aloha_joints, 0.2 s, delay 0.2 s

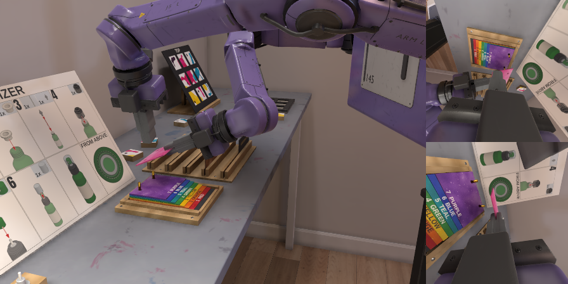R joints 94 25 61 113 -114 -121 76, 549 -123 967, 83 -36 -42, 38 -18 91, 1. L joints 109 -3 52 47 -6 -88 125, 594 -35 1028, -13 -27 -96, 91 -42 0, 0. Torso joints 789. Base. Camera 553 752 1273, -11 -94 -32, -99 11 -1
[1.900, -0.044, 0.914, 0.828, -0.105, -1.542, 2.190, 0.00, 1.634, 0.438, 1.069, 1.980, -1.992, -2.107, 1.319, 0.01, 0.789, 0.000, 0.000, 0.000]

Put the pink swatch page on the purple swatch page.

[1.900, -0.045, 0.914, 0.827, -0.105, -1.542, 2.190, 0.00, 1.546, 0.221, 1.052, 1.776, -1.958, -2.263, 1.457, 0.00, 0.789, 0.000, 0.000, -0.001]
